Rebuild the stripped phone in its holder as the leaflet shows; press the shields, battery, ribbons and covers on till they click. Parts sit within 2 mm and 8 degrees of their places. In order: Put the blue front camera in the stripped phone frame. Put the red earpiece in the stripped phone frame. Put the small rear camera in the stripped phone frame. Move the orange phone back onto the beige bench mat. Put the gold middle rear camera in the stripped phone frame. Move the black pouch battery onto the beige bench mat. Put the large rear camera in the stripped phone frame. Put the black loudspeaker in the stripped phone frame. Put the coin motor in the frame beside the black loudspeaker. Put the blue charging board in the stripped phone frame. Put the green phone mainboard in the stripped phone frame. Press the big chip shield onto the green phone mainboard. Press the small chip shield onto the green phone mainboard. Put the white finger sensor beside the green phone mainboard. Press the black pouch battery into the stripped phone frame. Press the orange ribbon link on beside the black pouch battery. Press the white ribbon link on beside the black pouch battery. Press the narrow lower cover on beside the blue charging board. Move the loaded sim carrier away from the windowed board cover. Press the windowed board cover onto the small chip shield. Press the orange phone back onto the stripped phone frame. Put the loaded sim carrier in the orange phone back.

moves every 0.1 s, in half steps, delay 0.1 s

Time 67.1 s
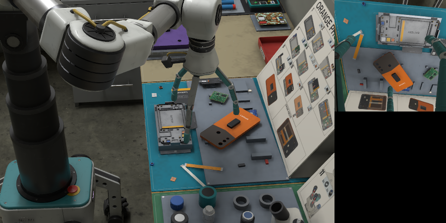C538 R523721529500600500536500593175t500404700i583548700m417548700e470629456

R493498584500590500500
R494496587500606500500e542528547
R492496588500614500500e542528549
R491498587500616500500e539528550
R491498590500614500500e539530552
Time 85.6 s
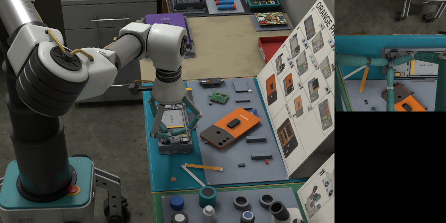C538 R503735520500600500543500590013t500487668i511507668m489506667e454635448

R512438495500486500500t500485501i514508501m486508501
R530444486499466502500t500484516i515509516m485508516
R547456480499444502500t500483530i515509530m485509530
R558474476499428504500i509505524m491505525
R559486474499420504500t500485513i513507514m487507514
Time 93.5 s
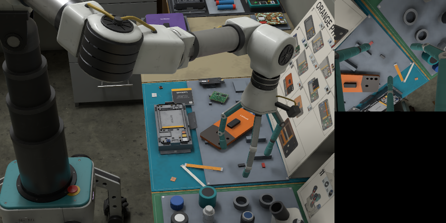C538 R549726496489599493408487463103t500442700i551529700m450529700e477629463

R508496507497542495500t500512500i490494500m510494499
R508498507497542495500t500512488i490494492m510494488
R509496505497542495500t500512477i490494481m510494478e505498504
R509496505497542495500t500512471i490494471m510494471
R509496505497542495500t500511481i491495477m509495480
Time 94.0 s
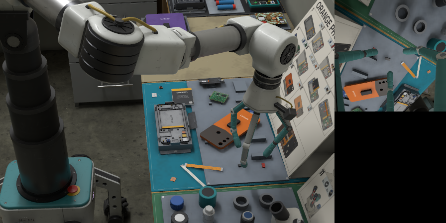C538 R551726497490599494401490493061t500463687i532519691m469518687e477629463

R508498507498544496500t500511491i491495487m509495490
R506498505498544496500t500509498i491495496m508496498
R506498505498542496500t500511500i491495500m510494500
R509496505497544495500t500505500i491495500m505497500
R510496506498558493500t500505500i496497500m504498500
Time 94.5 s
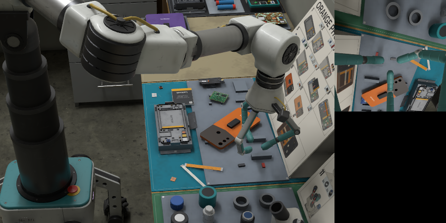C538 R554726498492600496403493523026t500481668i517510667m483510667e478630464

R513498506498576493500t500501499i499499499
R515502507499594492500t500506497i496498497m506497497e502508504
R518506510498604490500t500502500i498499500m502499500e505508507
R518510510498612490500t500503499i496498499m504498498e505510507
R518518510499612492500t500507497i491495496m508495496e503516508
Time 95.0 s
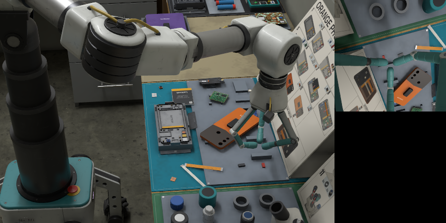C538 R557727499495600498428498570011t500488666i511506666m490506666e478631465

R516530509501604493500t500499501i501500501m499500501e504524511
R516544509502590494500e505528515
R512556508501562496500i505503503
R507558504
R502542504
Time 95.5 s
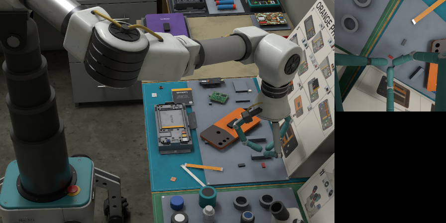C538 R561734501499600500488500599012t500487667i511506667m489506667e479635467

R500522503
hold
R497500500
hold
hold
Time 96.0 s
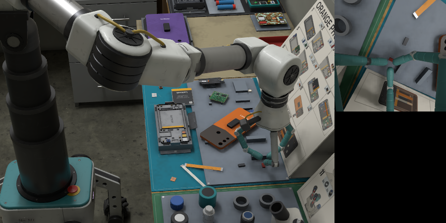C538 R562740501500600500494500600012t500487668i511506667m489506667e480638469

R497508500
R497520500
R499522502500498500500
R497518503
R497510503
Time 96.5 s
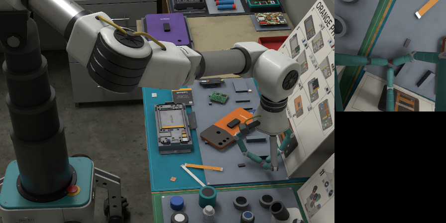C538 R562743501500600500494500600012t500487668i511506667m489506667e480639469

R497506503
R499504502
R499502502
hold
hold
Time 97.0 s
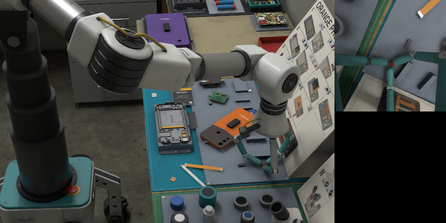C538 R562745501500600500493500600012t500487668i511506667m489506667e480640470

hold
hold
hold
R497496503
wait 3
Rt500503500i498499500m502499500
Rt500505500i496498500m504498500
Rt500505500m504498500
Rt500505500i496498500m504498500
Rt500505500i496498500m504498500
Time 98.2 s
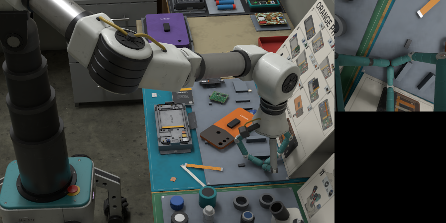C538 R562745501500600500493500600003t500492668i507504667m493504667e480640470

Rt500505500i496498500m504498500
R497498503t500501499i499499499m501499499
Rt500504497i495497497m505497497
Rt500505496i494496496m506496496
Rt500505497
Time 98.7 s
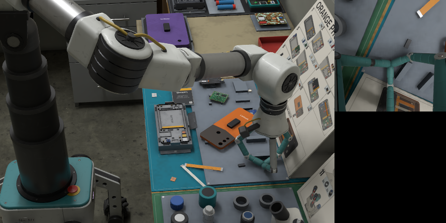C538 R562745501500600500493500600000t500495667i505503667m495503667e480640470

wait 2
Rt500504498i496497498m505498498
Rt500499499i500500499m501500499
Rt500494500i504502500m496503500
Rt500492500i506503500m494504500
hold
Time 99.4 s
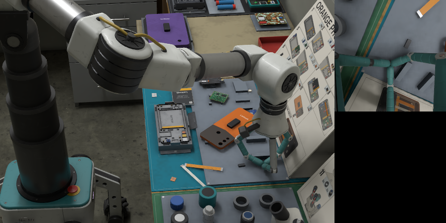C538 R562745501500600500493500600004t500491667i507504667m493504667e480640470

Ri503502501
Rm498501501
hold
hold
hold
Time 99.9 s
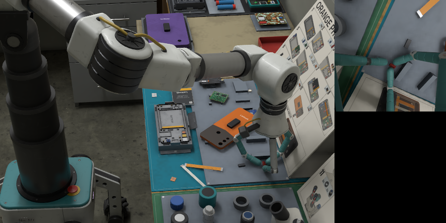C538 R562745501500600500493500600014t500487667i511507668m488507668e480640470

R499496502m501500500
hold
R499492502
R499490502
R499486502
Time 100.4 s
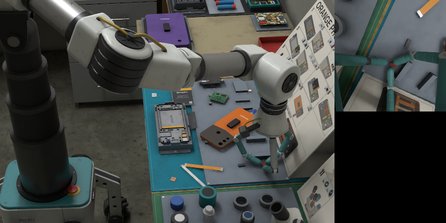C538 R562744501500600500493500600013t500487667i511507668m489507668e480640470

R497482500
R496474502
R496466502
R499466502
hold
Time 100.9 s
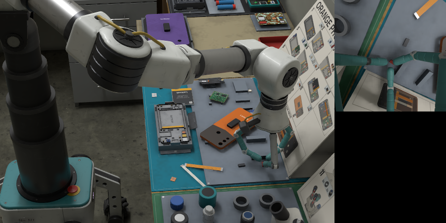C538 R562740501500600500493500600013t500487667i511507668m489507668e480639469

R499488502
hold
hold
R497500500
R497506500
hold
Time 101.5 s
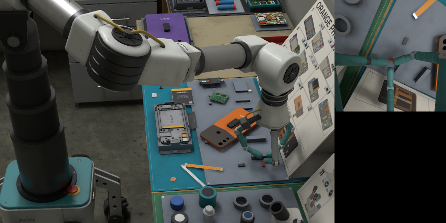C538 R562739501500600500493500600013t500487667i511507668m489507668e480638468

hold
hold
hold
R498510506498506499500
R499520510498508499500
R499524510500508500500
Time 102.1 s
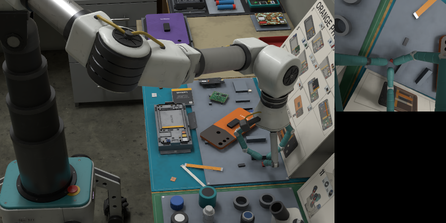C538 R562740501500600500494500600013t500487667i511507668m489507668e480638469

R500518506
R499510504
R497506503
R497504500
R497502500
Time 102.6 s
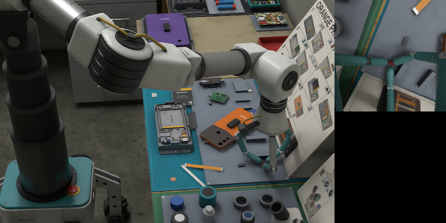C538 R562744502500600500497500600013t500487667i511506668m489507668e480641470

hold
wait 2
Rt500505500i495498500m504497500
hold
Rt500505500i495498500m504497500
Rt500505500i500500499m500500499
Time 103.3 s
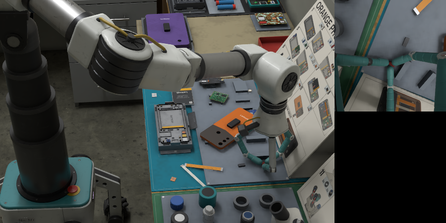C538 R562745502500600500497500600007t500491667i509505668m491505668e480641470

R499498502t500505500
Rt500500499i498499499m502500499
Rt500500499i495498498m505498498
Rt500501498i494497497m506497497
hold
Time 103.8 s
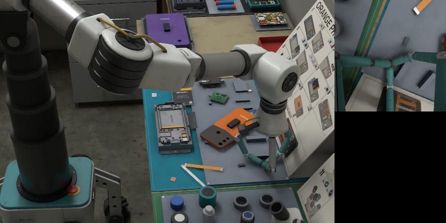C538 R562745502500600500497500600004t500495666i509504668m491504668e480641470

Ri494498497
hold
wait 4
R499494502
R499492502
R497486503
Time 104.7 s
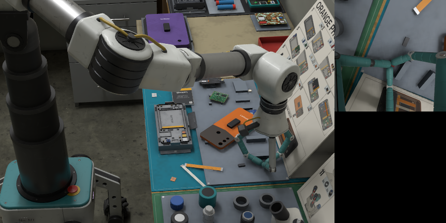C538 R562745502500600500497500600003t500495666i509503667m491504667e480641470

R495470503m507498497
R485452505498504499500e489476480
R453440515497524497500e471472460
R417440529493548496500e456472446
R385456538490576496500e449482446
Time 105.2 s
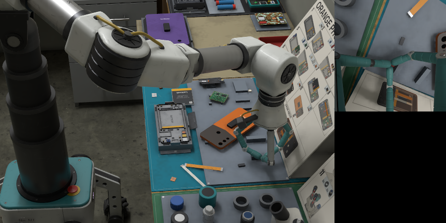C538 R560739502500600500501500600003t500495666i509503667m491504668e479638467

R371476545485594495500
R369490545485606493500
R373496546485612490500
R374496545485614487500
R374498545486612485500
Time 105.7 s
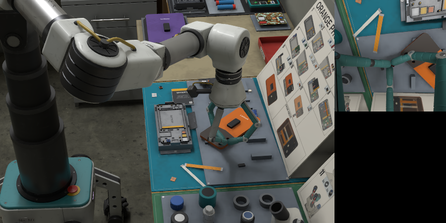C538 R536733510502599489559507580003t500495666i509503667m491504668e469637458

R371500545486606483500
R374504545487598481500e478528495
R399518534490576484500
R432530523494552489500
R464528514497530495500
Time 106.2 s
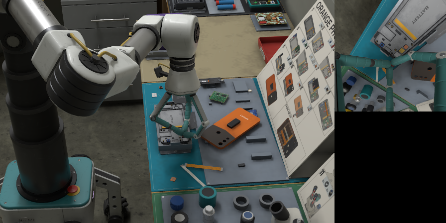C538 R511734517503598479598502521003t500495666i509503667m491504668e464643456

R483518507
hold
hold
R499498502
hold
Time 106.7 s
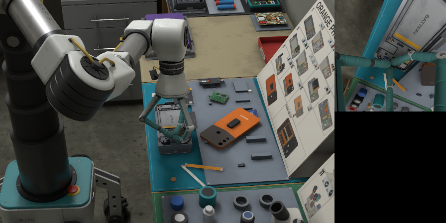C538 R507738519502597477600500508003t500495666i509503667m491504668e463646457

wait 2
R499500502
R500502503
R500504503500498500500
hold
R499504502
hold
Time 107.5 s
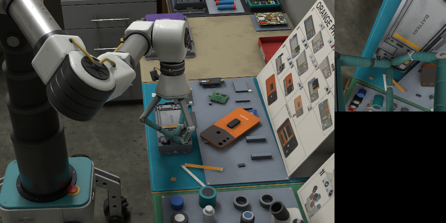C538 R507739519502597477600500509003t500495666i509503667m491504668e463646458

R499504502
R499504502
R499504502
R499498502
hold
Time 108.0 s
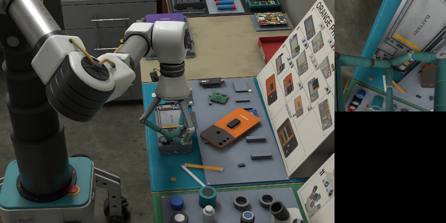C538 R507740519502597477600500509003t500495666i508503667m491503668e463646458

Rm508499496
hold
hold
hold
hold
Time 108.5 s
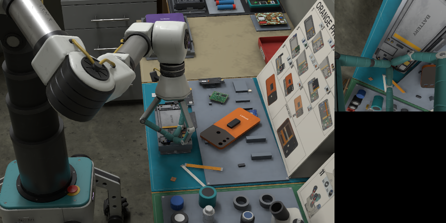C538 R507740519502597477600500509003t500495666i508503667m491503668e463646458

R499498502500496500500
R500498503500492503500
R502500501500496500500i494499499
R502500501500504500500
R500500500500510497500
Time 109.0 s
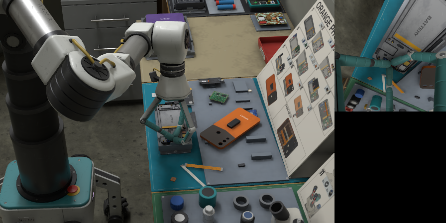C538 R507740519502597477599501512003t500495666i508503667m491503668e463646458

R500500500500514497500
R498498499498504499500
R497498497499490502500
R496500499500490503500
R494500500500498500500
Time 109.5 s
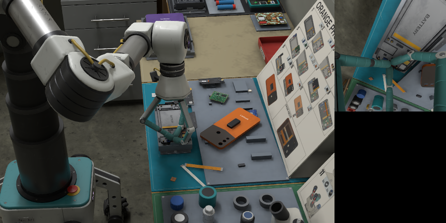C538 R507739519502597477600500510003t500495666i509503668m491503667e463646457

R495500503500508500500t500501500
R496500505500512497500i494499497m508499496
R499502504498508499500
R499500502500498500500
R500500500
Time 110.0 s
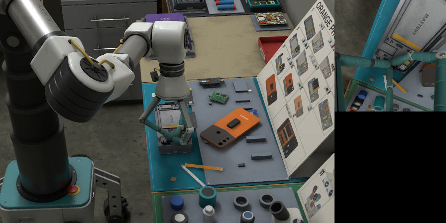C538 R507740519502597477600499506003t500495666i509503667m491503667e463647457

Rt500501499m506498497
R499500502499498502500
hold
hold
Ri494499498
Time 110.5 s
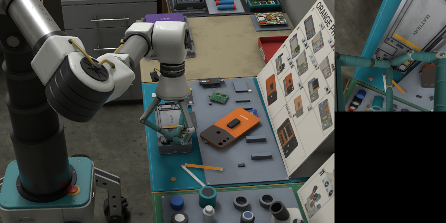C538 R507740519502597477600500509003t500495666i509503667m491503667e463647458

Ri496499499m504499499
Rt500501500i499500500m501500500
Rt500499500i501500500m499500500
Rt500498500i502501500m499501500
Rt500497500i503502500m498501500
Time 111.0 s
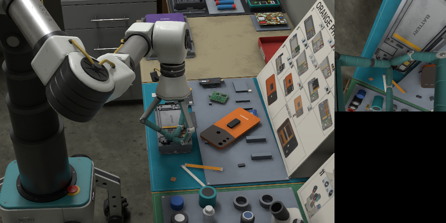C538 R507740519502597477600500509003t500495666i509503667m490503668e463647458

Rt500497500i503502501m497502500
Ri503502501m497502500
Ri503502501m497502500
Rt500499500
Ri503501501
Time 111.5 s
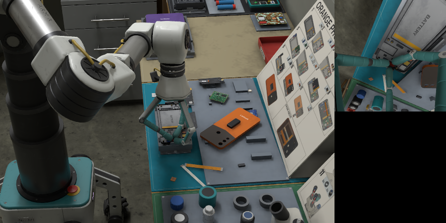C538 R507740519502597477600500509011t500491666i512504666m487505667e463647458

R499498502m501500500
R499496502m502499500
R499494502
R499488502i502501501
R499478502i500500501
R499458502t500498501i497500500m500501500
R499450502t500497501m501501500
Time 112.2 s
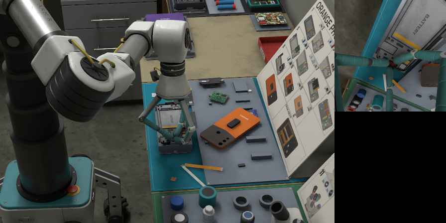C538 R507739519502597477600500509012t500491666i514505668m488505667e463646457

R499460502i498501500
hold
hold
hold
R497496503t500500501
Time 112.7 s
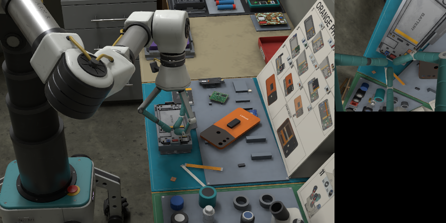C538 R507732519502597477600500509012t500488667i511506668m489506667e463644456

Rt500499501m499501500
R496484510
R497468521501500498500
R493466557504504498500
R487474597507508498500e544518541
R482488635511510499500e560534565
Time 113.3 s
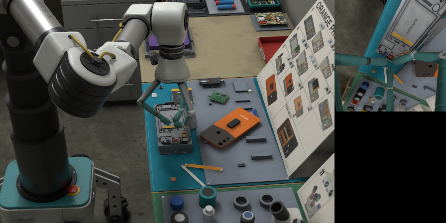C538 R506728524502598479600500508013t500487668i511506668m488507667e464644457

R479494656514514499500e565544580
R477498665516516500500e563548589
R476498669517518499500
R476498669518518500500
R477502668518518500500
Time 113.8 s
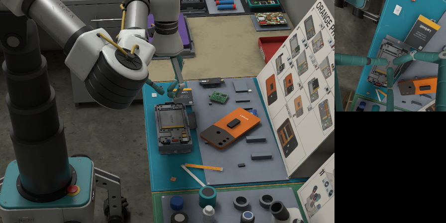C538 R502728556501599488600499497013t500487668i511506668m488507667e478653474

R479522653517516499500
R480550636516514500500e515554587
R484566595511510499500
R490570555508508499500
R495552524
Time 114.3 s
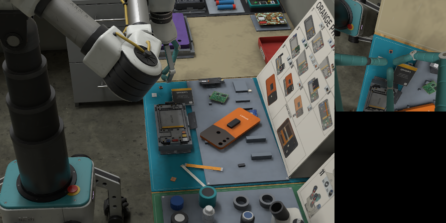C538 R499736584500600498599500487013t500487668i511506668m488507667e484664494

hold
hold
hold
hold
hold
R498510499500510500500
